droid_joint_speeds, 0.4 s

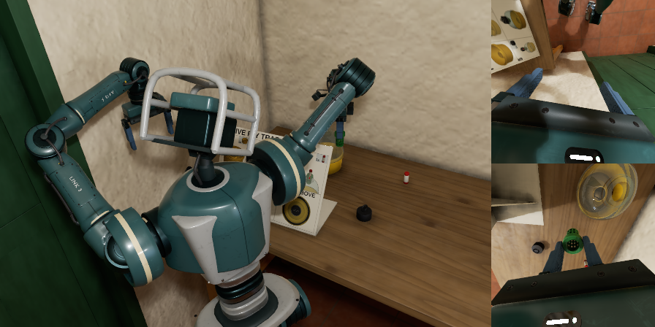R joints 15 132 -53 92 -45 63 -76, 228 -640 222, 0 -1 -100, 65 -76 0, 36. L joints 130 12 -89 85 -51 101 -102, 363 -10 422, 0 0 -100, 0 100 0, 110. Torso joints 434. Base. Camera -754 377 1071, 70 -44 -56, -58 -80 -11

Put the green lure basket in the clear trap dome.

[-0.58, -0.23, 0.77, -0.74, 0.05, 0.45, 0.02, 0.78, 0.00, 0.00, 0.00, 0.00, 0.00, 0.00, 0.00, 0.00, 0.000, 0.000, 0.000, 0.000]
